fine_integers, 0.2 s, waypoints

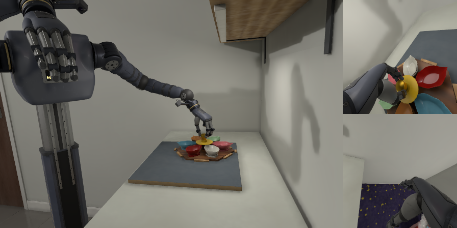R 577 -97 1258, 1 -1 -100, 100 -1 1, 96, tips 15 -12 123, 21 106 124, 4 106 125, -13 107 122, -28 104 102. L 330 586 929, -1 0 -100, -98 -19 1, 26, tips 15 -28 124, 24 -68 125, 7 -71 124, -9 -41 58, -21 -40 52. Base. Camera 1072 -217 1250, -76 62 -19, 64 77 -6
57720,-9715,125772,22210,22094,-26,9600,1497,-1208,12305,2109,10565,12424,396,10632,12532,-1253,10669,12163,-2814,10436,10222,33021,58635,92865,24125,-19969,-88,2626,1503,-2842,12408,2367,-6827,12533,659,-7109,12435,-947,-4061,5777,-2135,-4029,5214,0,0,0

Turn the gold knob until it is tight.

57810,-9590,125728,22218,22103,-53,9600,1492,-1200,12307,2113,10562,12425,393,10631,12533,-1256,10666,12164,-2816,10434,10224,33134,58919,92739,20523,-23732,66,1150,1587,-4305,11980,2282,-6115,12378,654,-6764,12340,-1001,-4117,5722,-2119,-4079,5159,-4,0,-6
